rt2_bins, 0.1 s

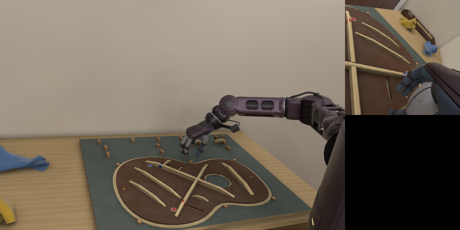R 476 -360 67, 8 4 -100, 70 71 9, 30, tips 13 18 105, 20 60 106, 5 61 105, -8 34 56, -18 32 49. Base. Camera 206 566 558, 34 -87 -35, -91 -40 13

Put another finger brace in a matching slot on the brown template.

0 130 122 127 129 127 113 159 128 128 128 128 128 128 128 128 128 128 128 128 128 128 128 128 128 128
